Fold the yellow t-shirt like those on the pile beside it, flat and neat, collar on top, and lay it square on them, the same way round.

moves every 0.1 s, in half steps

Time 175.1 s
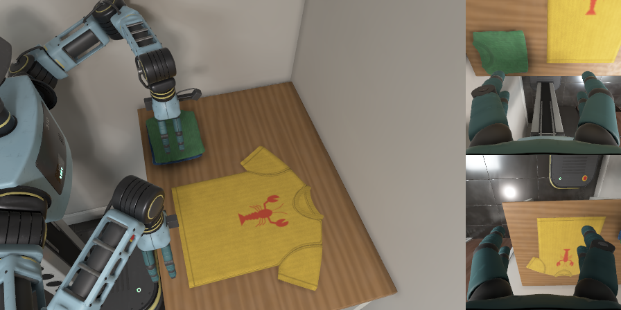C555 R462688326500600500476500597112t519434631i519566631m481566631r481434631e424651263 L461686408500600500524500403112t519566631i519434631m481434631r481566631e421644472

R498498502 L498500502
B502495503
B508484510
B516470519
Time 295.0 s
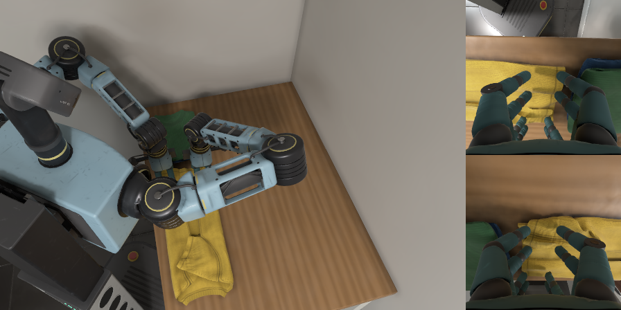C555 R477746412495600499526500403038t519473631i519527632m481527631r481473631e531659365 L449746408505600501474500597037t519527631i519474631m481473631r481527631e389661449

R497524499 L497524499
R497522499 L497522499
R497520499 L498520501
R496518500 L498518501
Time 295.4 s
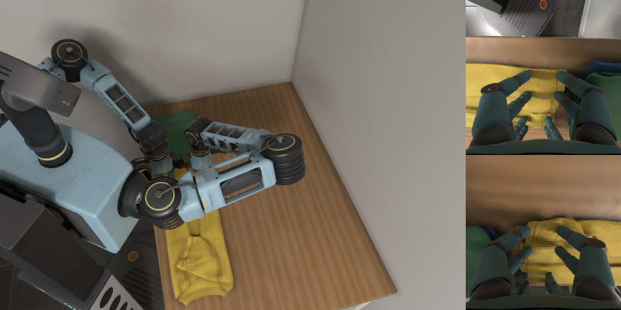C555 R476749412495600499526500403038t519473631i519527632m481527631r481473631e530661366 L449749408505600501474500597037t519527631i519474631m481473631r481527631e389663449

R497516499 L498516501
R497514499i500499499 L497514499
R497512499 L497512499
R497510499
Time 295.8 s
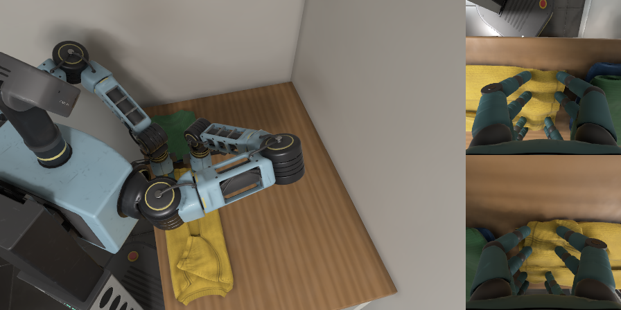C555 R476751412495600499526500403037t519473631i519527630m481527631r481473631e530662367 L449751408505600501474500597036t519527631i519474631m481473631r481527631e390664448

Li500499500
Ri500499501
Lt500500501
Li500498501
Lt500500501
Rt500505500i500496501m500495500r500505500 Lt500495500i500503501m500505500r500496500
Li500504500
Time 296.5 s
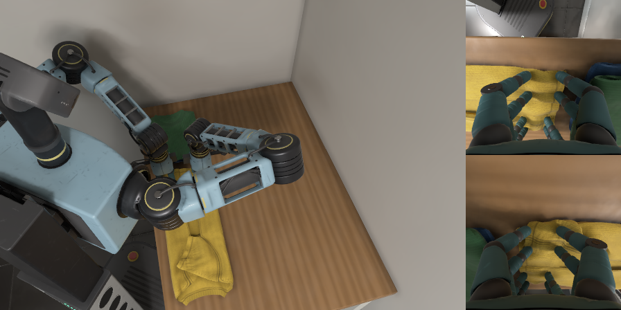C555 R476751412496600498526499403036t519474631i519527630m481526631r481474631e530662368 L449751408505600501474500597036t519526631i519474631m481474631r481526631e390664448

Rt500505500r500505500 Lt500495500r500496500
Rt500505500i500501501m500495500r500505500 Lt500495500i500505500m500505500r500496500
Rt500505500m500495500r500505500 Lt500495500m500505500r500496500
Rt500505500m500495500r500505500 Lt500495500r500496500
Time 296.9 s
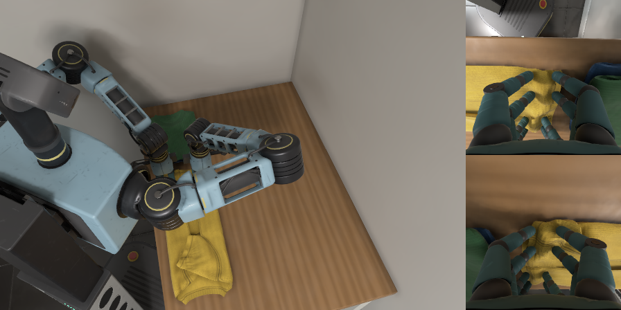C555 R476751412496600498526499403029t519481631i519527631m481521631r481480631e530662368 L449751408505600501474500597025t519519631i519478631m481479631r481521631e390664448

Rt500505500m500495500r500505500 Lt500495500i500504500m500505500r500496500
Rt500505500m500495500r500505500 Lt500495500i500504500m500505500r500496500
Rt500505500m500495500r500505500 Lt500496500m500505500r500496500
Rt500505500m500494500r500505500 Lt500496500i500504500m500505500r500501500
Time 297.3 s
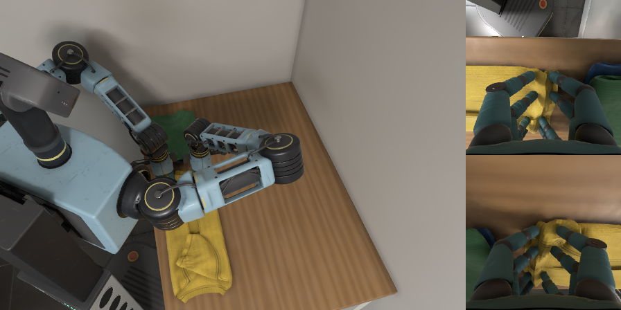C555 R476751412496600498526499403024t519487631i519527631m481518631r481485631e530662368 L449751408505600501474500597018t518515631i519481630m481484631r481517631e390664448

Rt500505500m500494500r500505500 Lt500496501m500505500
Rt500506500m500494500r500506500 Lt500496501i500504501m500505500
Rt500506500m500493500r500506500 Lt500495500i500498501m500506500
Rt500506500m500497499r500506500 Lt500494500m500506500
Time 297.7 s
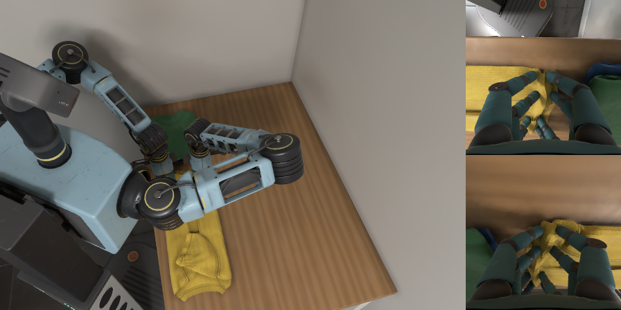C555 R476751412496600498526499404017t519494631i519527631m481516632r481489632e530662368 L449751408505600501474500597011t518510631i519483631m481488632r481519630e390664448

Rt500506500m500498499r500507500 Lt500494500m500506500
Rt500506500r500507499 Lt500495500m500507499
Rr500508499 Lt500494500m500507499
Rt500507496i500490498m500487495r500513494 Lt500494500m500507499
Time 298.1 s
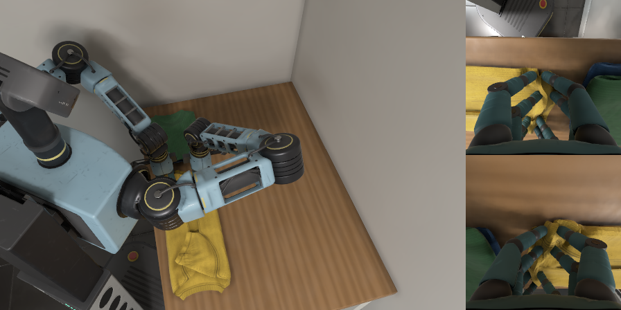C555 R476751412495600498526500403012t519499632i519527631m481517632r481493633e530662368 L449751408505600501474500597005t518504631i519482631m481492632r481519630e390664448

Rt500520487i500467487m500465481r500533478 Lm500507499
Rt500530474i500451469m500452461r500545456 Lt500492496i500512497m500514494r500489497
R499508498t500529474i500451464m500450454r500547449 Lt500479485i500534482m500534476r500467483
Lt500469473i500547463m500545455r500453464
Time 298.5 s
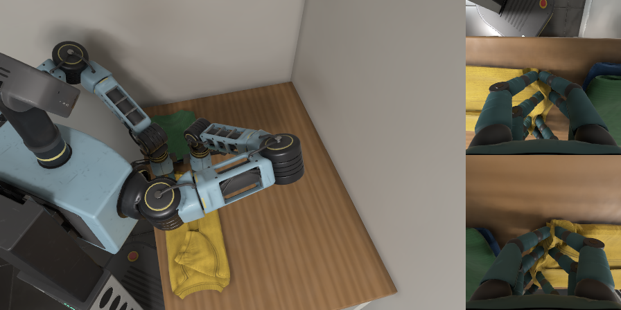C555 R476751412495600498526500403001t519504628i519521629m481514631r481495631e530662367 L449751408505600501474500597000t518501631i519485630m481496631r481515630e390664448

L498506501t500467470i500548457m500546450r500453459
Lt500467471i500547458r500454460
hold
hold
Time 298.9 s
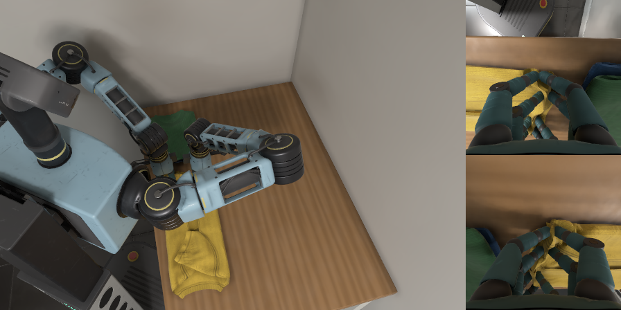C555 R476751412495600498526500403001t519504628i519521629m481514631r481495631e530662367 L449751408505600501474500597000t519500629i519486630m481496631r481514629e390664448

hold
Lt499468473
Lt499472476i500545460
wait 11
R499502498 L497500499
R500498500 L498496501
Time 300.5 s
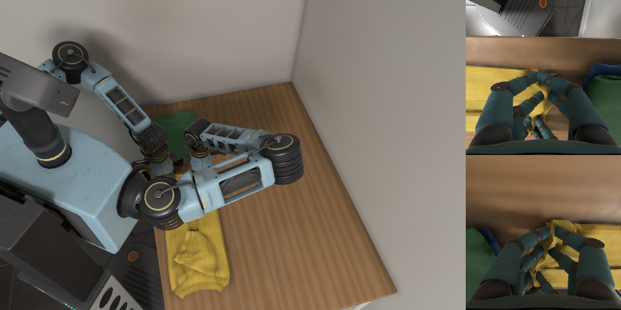C555 R476751412495600498526500403001t519504628i519521629m481514631r481495631e530662367 L449751408506600501474500597000t519496627i519488629m481496631r481514629e390664448

R500492500 L498490501
R498486501 L498484501i500545459
R497478499 L496478500
R497474499 L496474500
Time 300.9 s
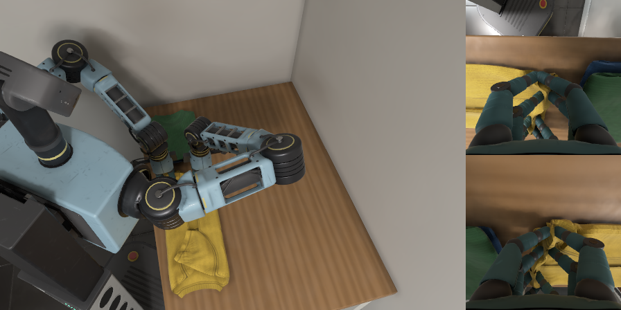C555 R476750412495600498526500403001t519504628i519521629m481514631r481495631e530662367 L449750409505600501474500597000t519496627i519488629m481496631r481514629e389663449

R497472499 L496472502
R497470499 L496470502
R496468502 L498468501
R496466502 L496468502
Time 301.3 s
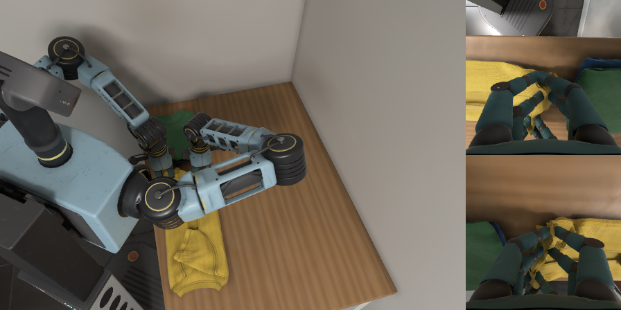C555 R476745412495600499526500403001t519504628i519521629m481514631r481495631e531660365 L449745409505600501474500597000t519496627i519488629m481496631r481514629e388661449

R496466502 L496468502
R498466501 L496466502
R498468501 L496468502
R498468501 L498468501
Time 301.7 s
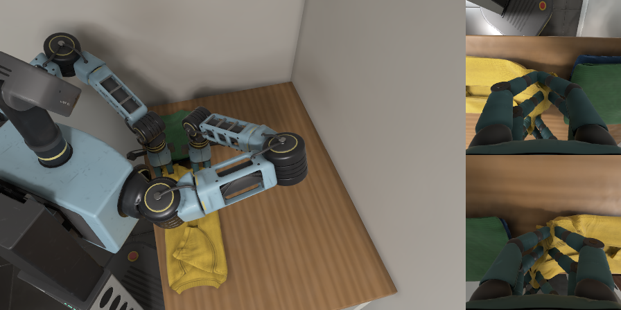C555 R476740412495600499526500403001t519504628i519521629m481514631r481495631e531658364 L449740409505600501474500597000t519496627i519488629m481496631r481514629e387658449

R496470502 L497470499
R496472502 L496472500
R498474501 L496474502
R497476499e500486496 L496476502
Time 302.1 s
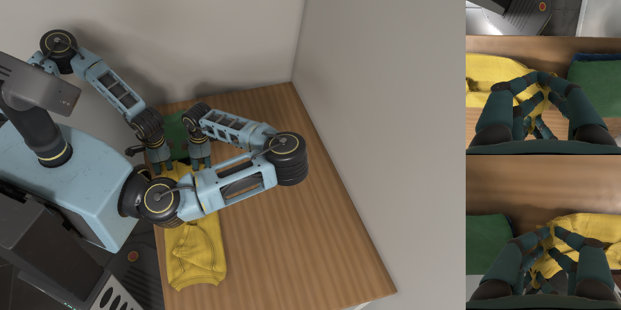C555 R476735413495600499526500403001t519504628i519521629m481514631r481495631e531656363 L448735410505600501474500597000t519496627i519488629m481496631r481514629e385656450

R498478501e497486499 L498480501
R497482499 L497484499
L497488499
R497494499
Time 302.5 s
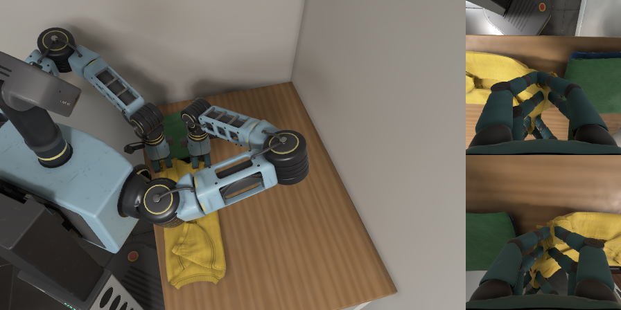C555 R476732413495600499526500403001t519504628i519521629m481514631r481495631e531654363 L448732410505600501474500597000t519496627i519488629m481496631r481514629e385655450

hold
hold
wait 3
R496500500 L496500500
R494500501 L494500501
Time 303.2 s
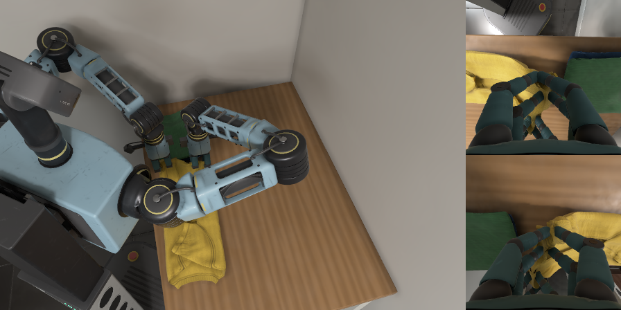C555 R476732413495600499526500403001t519504628i519521629m481514631r481495631e531654363 L448732410505600501474500597000t519496627i519488629m481496631r481514629e385654450

hold
hold
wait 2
R497498504 L497500504
R496498509 L496498509
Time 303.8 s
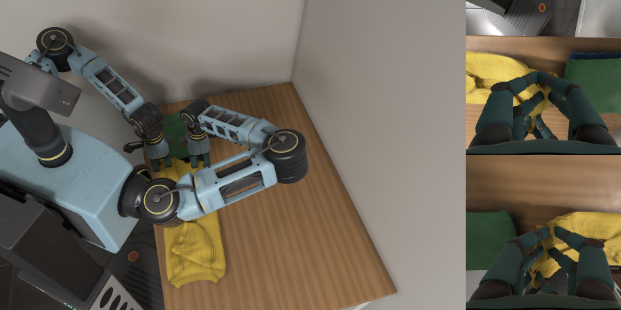C555 R475732413495600499526500403001t519504628i519521629m481514631r481495631e530654363 L448732410505600501474500597000t519496627i519488629m481496631r481514629e384654450

R494498514 L494498514
R493498517 L491498518e488490502
R491498518 L491498518e488490502
R491498518 L490498519e484492504
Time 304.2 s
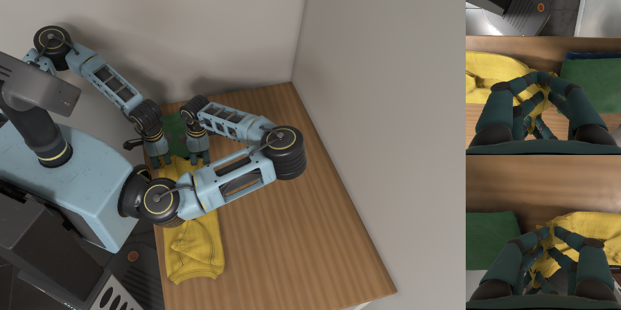C555 R475732416495600499526500403001t519504628i519521629m481514631r481495631e529654366 L447732413505600501474500597000t519496627i519488629m481496631r481514629e382654450

R491498521 L491498521e483500507
R490498523 L490498523
R489498526 L491498525
R489498526 L489498526
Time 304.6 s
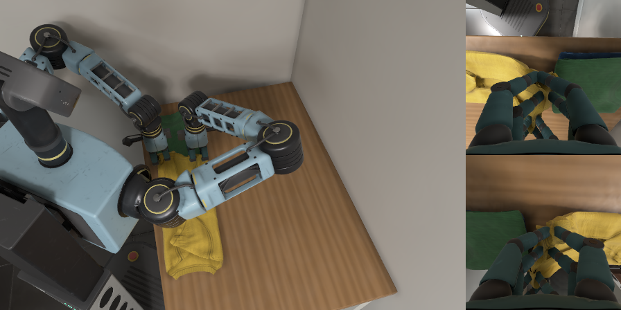C555 R474731419495600498526500403001t519504628i519521629m481514631r481495631e528654369 L446731416505600501474500597000t519496627i519488629m481496631r481514629e380653451

R489498526 L489498526
R490498528 L487498527
R490498528 L488500529
R491498530 L489500531
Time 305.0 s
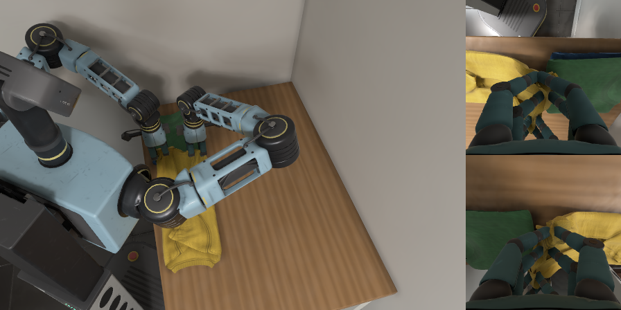C555 R472731424495600498526500403001t519504628i519521629m481514631r481495631e526654373 L445731421505600501474500597000t519496627i519488629m481496631r481514629e376653452

R489498531 L489500531
R489498531 L488498533
R487498532 L487498532
R487498532 L488498533
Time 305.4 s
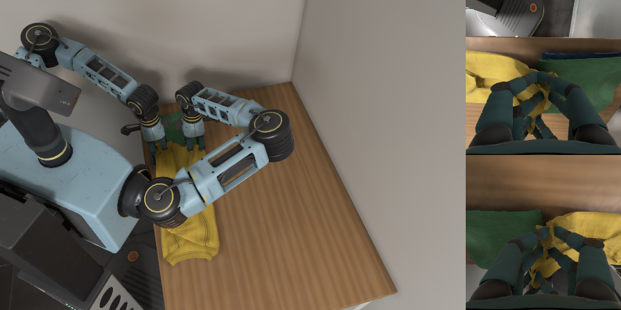C555 R471731430495600498526500403001t519504628i519521629m481514631r481495631e523654377 L443731427505600501474500597000t519496627i519488629m481496631r481514629e372654453

R488498533 L487500532
R490500532 L488500533
R490500532 L488502533
R488502533 L488502533
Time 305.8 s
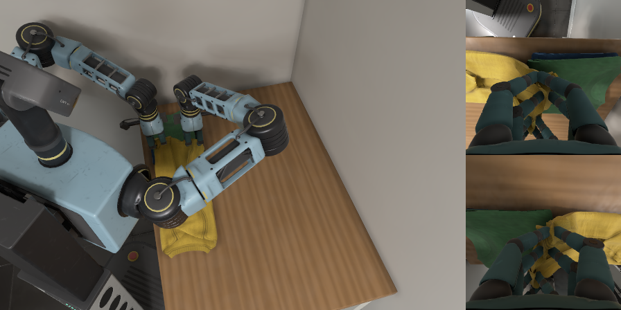C555 R469731435495600498526500403001t519504628i519521629m481514631r481495631e521654382 L442731432505600501474500597000t519496627i519488629m481496631r481514629e369654454

R488504533 L488504533
R488506533 L488506533
R490506532 L488506533
R489508531 L488508533
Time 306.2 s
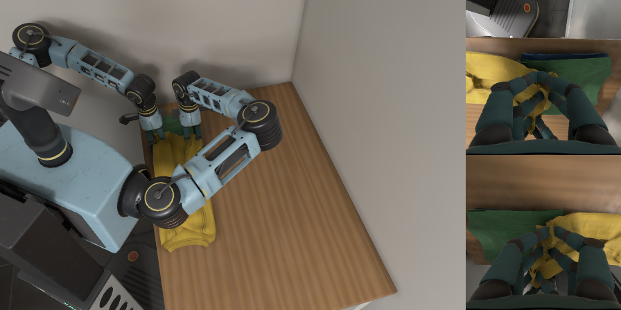C555 R467732441495600498526500403001t519504628i519521629m481514631r481495631e518656386 L440732438505600501474500597000t519496627i519488629m481496631r481514629e366655455

R489508531 L489508531502498499500
R491508530 L489508531
R490508528 L490508528
R491508525 L491510525
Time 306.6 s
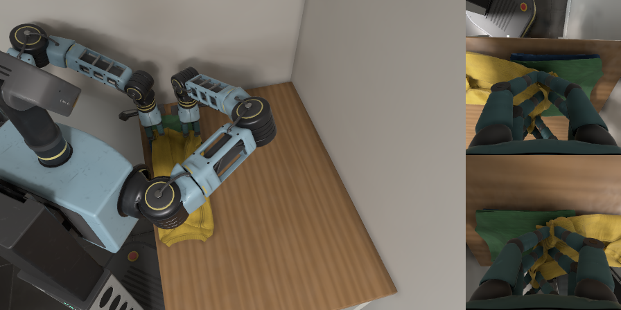C555 R466734446495600498526500403001t519504628i519521629m481514631r481495631e514657389 L438734443505600501473500596000t519496627i519488629m481496631r481514629e363656455

R492510524 L492510524
R494508523 L492510524
R493508522 L493508522
R492510520 L492510520
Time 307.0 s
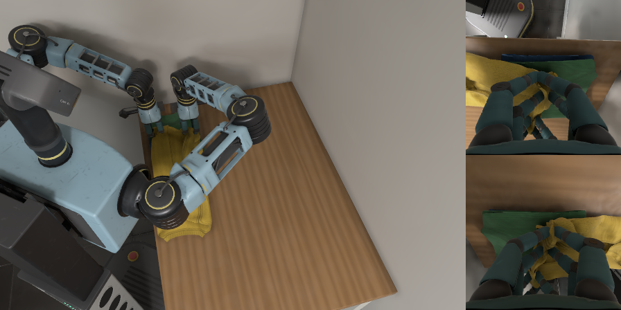C555 R465735450495600498526500403001t519504628i519521629m481514631r481495631e512659392 L437735447505600501473500596000t519496627i519488629m481496631r481514629e362657455

R493510517 L493510517
R494510514 L493510517
R494510514 L495510516
R496510514 L494510514
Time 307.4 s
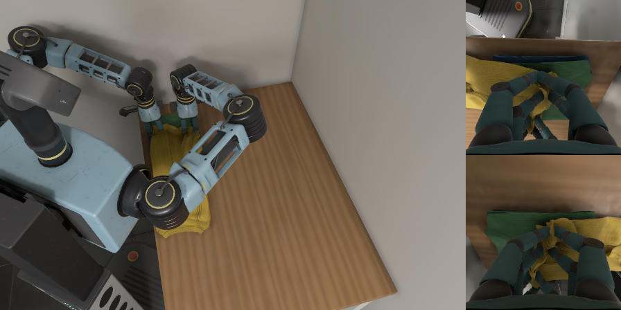C555 R464737453495600498526500403001t519504628i519521629m481514631r481495631e509660394 L436737450506600502473500596000t519496627i519488629m481496631r481514629e361658456

R496510514 L495510512
R497510511 L495510512
R496510509 L496510509
R497508508 L496508509
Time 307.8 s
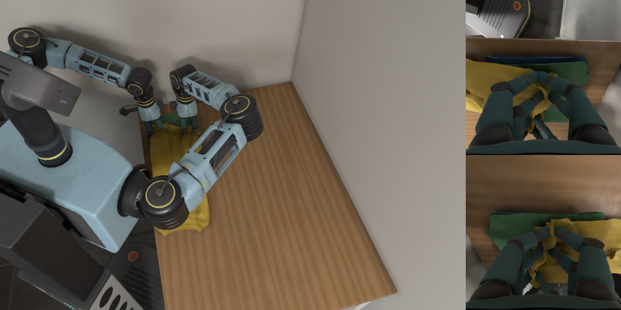C555 R463739455495600498526500404001t519504628i519521629m481514631r481495631e508661396 L436739452506600502473500596000t519496627i519488629m481496631r481514629e360659456

R497508508 L497508506
R497506506 L497508506
R497506504
hold
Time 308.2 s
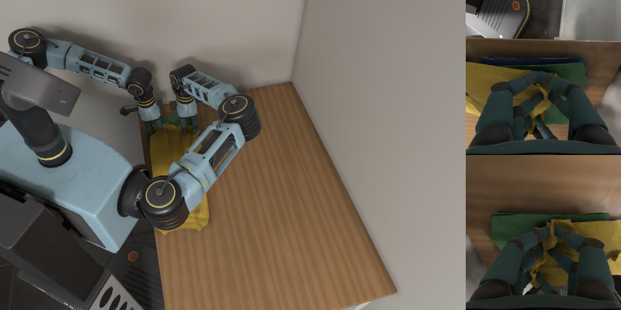C555 R463740457495600498526500403001t519504628i519521629m481514631r481495631e506662397 L435740453506600502473500596000t519496627i519488629m481496631r481514629e360660456

hold
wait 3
R498500501 L500500500
R499500503500498500500
R497500504 L500500500500498500500
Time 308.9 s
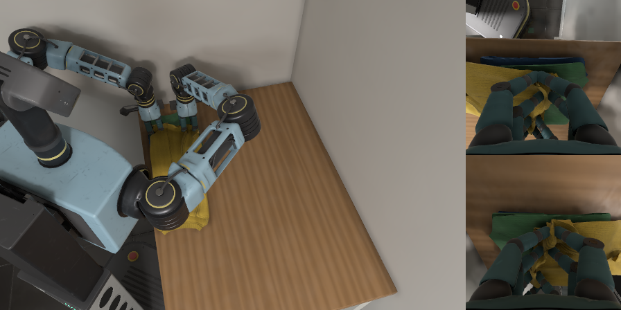C555 R463740457495600498526500404001t519504628i519521629m481514631r481495631e506662397 L435740454506600502473500596000t519496627i519488629m481496631r481514629e360660456

R498502505500496500500 L500500500500496500500
R498502505
R498500505503496501500 L500500500500496500500
R497500508503496501500 L500500500500496500500
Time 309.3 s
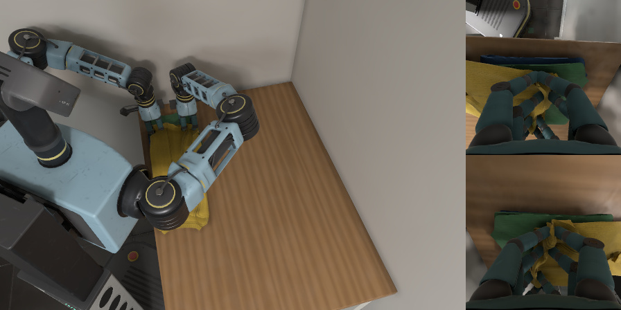C555 R462740458495600498528500404001t519504628i519521629m481514631r481495631e505663398 L436740454506600502472500596000t519496627i519488629m481496631r481514629e360660456

R497500508502496499500 L500500500500494500500
R497500508500496500500
R497500508500496500500 L500500500500494500500
R497500508500496500500
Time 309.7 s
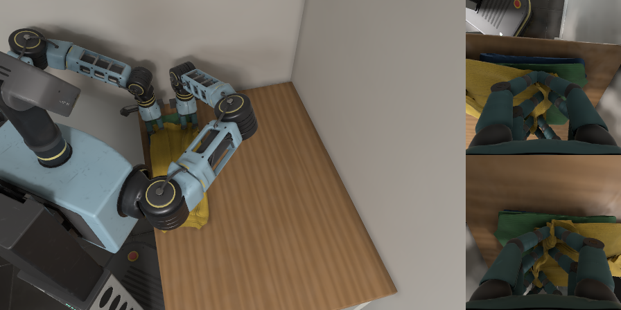C555 R462740460495600498531500405001t519504628i519521629m481514631r481495631e504663398 L436740454506600502469500595000t519496627i519488629m481496631r481514629e360660456

R498500505502496499500 L500498500500496500500
R498500505502496499500
L500498500500498500500
R499500503 L501500497500498500500
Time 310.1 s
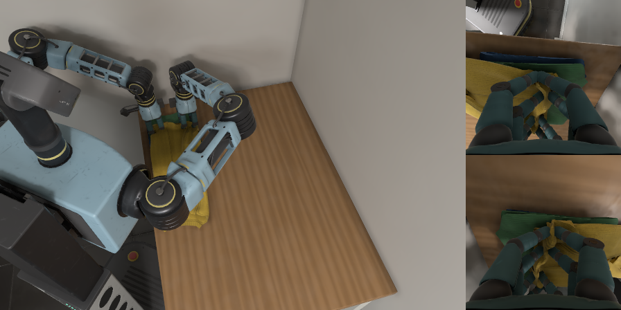C555 R462740460495600498533500405001t519504628i519521629m481514631r481495631e503663399 L436740454506600502468500595000t519496627i519488629m481496631r481514629e360660456

hold
hold
L499500498
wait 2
R498500501t500524479i500455470m500454461r500543457 L498500501t499476480i500542465m500542458r500457466
R497500504t500504493i500471487m500472483r500524481 L497500504t499495494i500524485m500522482r500474485
R498502505t500479502i500495500m500501498r500492498 L498500505t499521503i500497499m500491498r500501499
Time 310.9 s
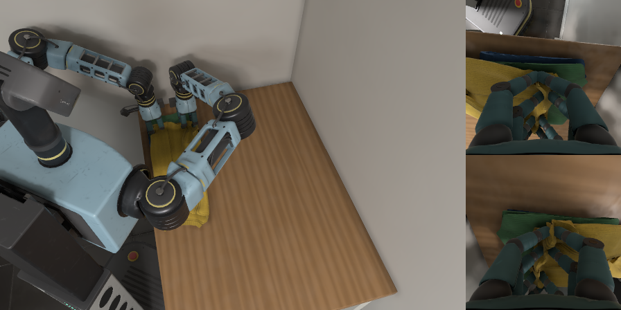C555 R462740461495600498533500406001t519503628i519520629m481514631r481495631e503664399 L436740454506600502467500594000t519497627i519488629m481496631r481514629e360660456

R497502506t500471503i500506502m500513500r500479500 L498502505t499528504i500485502m500478501r500512502
R497502506t500470503i500511503m500516501r500477500 L498500505t500525504i500484503m500476501r500516503
R497500506t500481501i500514502m500517501r500479500 L498500505500502500500m500480501r500515503
R498500505t500494501i500511502m500507501r500492500 L497500504t500506500m500492500r500506501
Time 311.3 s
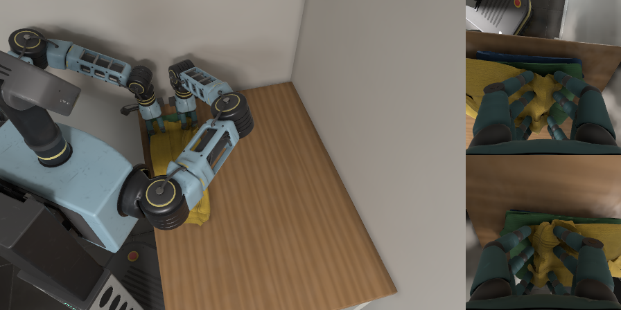C555 R461740462495600499533500406035t519472631i519523631m481526631r481474631e502664400 L435740455506600501467500594032t519524631i519476631m481474631r481526631e360660456

R498500505500502500500t500501500i500509501m500501500r500499500 L497500504m500499500
Rt500506499i500492499m500490498r500511498 L497500504
R498502505t500515496i500475492m500475493r500524493 L498500505
R498502505t500522492i500463484m500465485r500535485 L498500505
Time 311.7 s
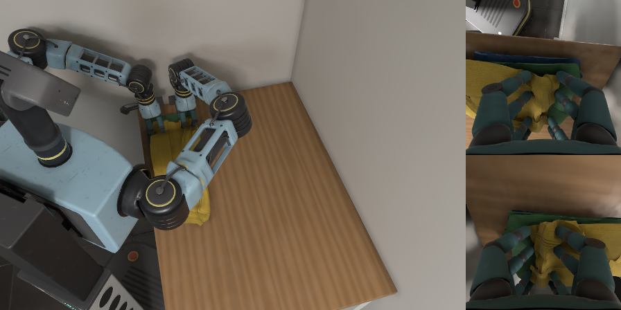C555 R461740463496600498532500405028t519477630i519521630m481521630r481480629e501664400 L435740456506600501468500595037t519527631i519474631m481473631r481528632e360660456

R497500506t500516495i500473489m500476490r500524491 L498500505
R497500506t500507499i500490497m500491497r500509498 L498500505
R498500505t500500502i500500503m500496501r500503501 L497500506
R498500505t500499502i500502503m500498501r500501501 L497500506500502500500
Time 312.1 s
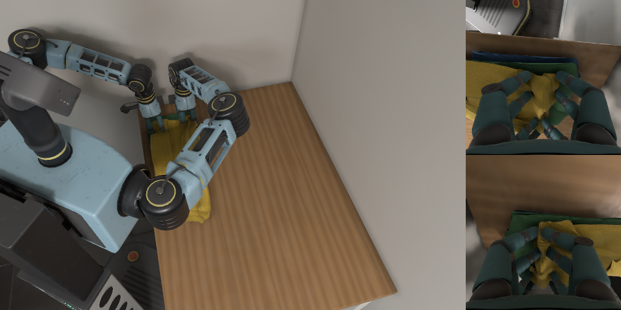C555 R461741465495600498532500405001t519487627i519504625m481510627r481491627e500665401 L435740457506600501468501595037t519527631i519474631m481473631r481527632e359661456

R498500505501502502500i500503503m500499501r500499501
Rt500499501m500500501r500499501
Rt500498501i500504502m500501501r500498501
Ri500504502m500501501r500498501
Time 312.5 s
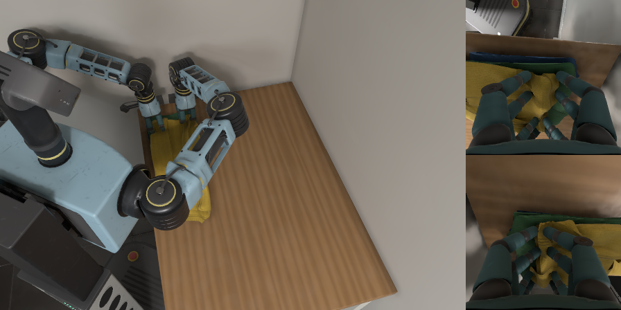C555 R461741466495600499531500405007t519485630i519508628m481512629r481488629e499665401 L435740458506600501469501595037t519527631i519474631m481473631r481527632e359661456

Rt500498501m500501501r500498501
Ri500503502m500502501r500498501
Rt500489501i500521502m500517502r500486502 Lm500501500
Ri500524502m500519502
Ri500525501m500520501r500488501
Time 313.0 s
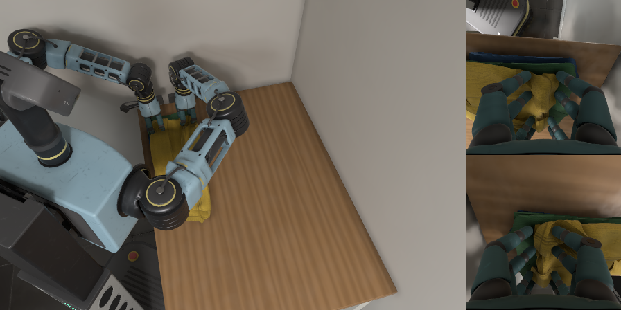C555 R461740466495600499531500405032t519475631i519524631m481524631r481477631e499665401 L435741458506600501469501595037t519527631i519474631m481473631r481527632e359661456

Ri500519500m500515500 L502500499
hold
hold
Ri500503500m500502500
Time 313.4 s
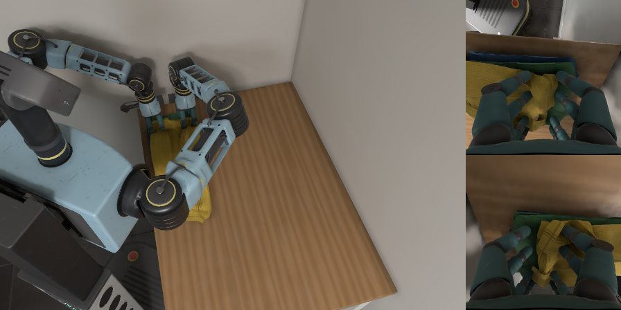C555 R461741466495600498531500405046t519473631i519535631m481533631r481473631e499665401 L435741458506600501469501595037t519527631i519474631m481474631r481527632e359661456

Ri500500501m500499500
Ri500497501m500498500
Ri500495501m500497500
Ri500494501m500496500
Ri500493500m500495500 Li500499500
Ri500493500m500495500
Ri500492500m500495500
Ri500493500m500495500
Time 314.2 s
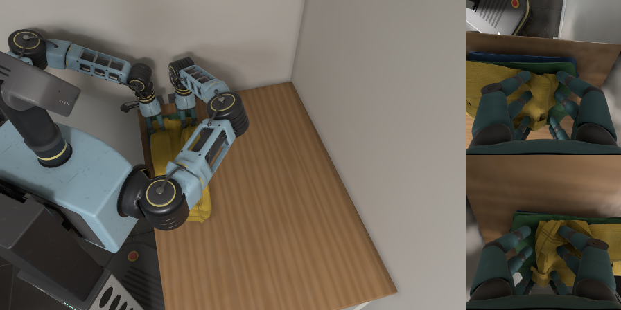C555 R461740465495600498531500405040t519473631i519530631m481529631r481473631e499665401 L435741458506600501469501595037t519527631i519473631m481474631r481527632e359661456

Ri500493499
Rm500496500
Ri500495499
hold
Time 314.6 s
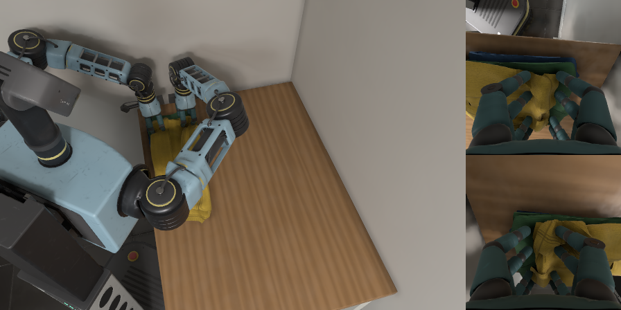C555 R461741466495600498531500405035t519473631i519525631m481526631r481473631e499665401 L435741458506600501469501595037t519527631i519473631m481474631r481527632e359661456

Ri500498500
Ri500499500m500499500
R499498498i500500501 L499496498
R499494498i500501500 L499492498
R499490498m500500501 L499488498501500502500
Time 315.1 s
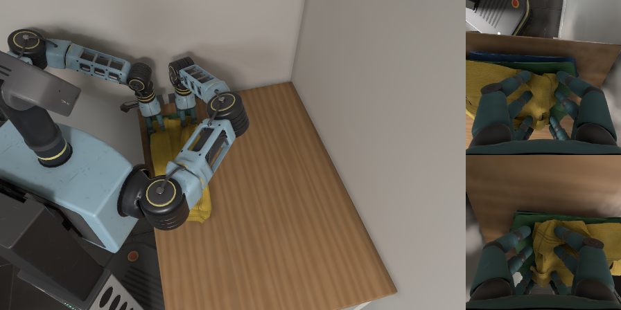C555 R461740466495600499531500405034t519473631i519524631m481525631r481473631e499665401 L435740458506600501469501595037t519527631i519473631m481474631r481527632e359661456

R499486498501502497500i500502500 L501486497
R501482497m500501500 L501484497501502502500
R501480497i500502500 L501482497
R501480497500502500500 L501480497
